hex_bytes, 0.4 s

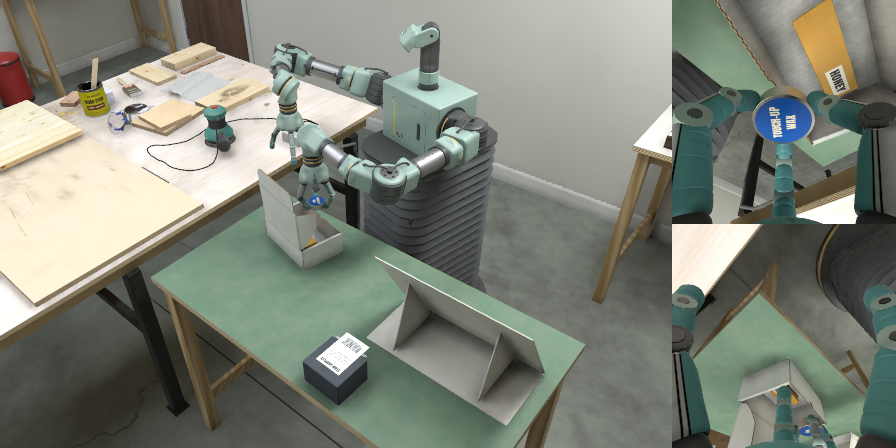R -199 1066 1786, 0 100 0, 91 0 -41, 142, tips 0 -82 147, 71 41 147, -71 41 147. L -113 1107 1524, 0 100 0, -81 0 -58, 48, tips 0 31 146, 28 -16 146, -28 -16 145. Base. Camera 1236, -3 62 79, 100 4 0

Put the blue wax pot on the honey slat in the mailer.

8008008008008008000008008008008008008008008008007A7A3EABE800800800C45800800800800800800800800800800800800
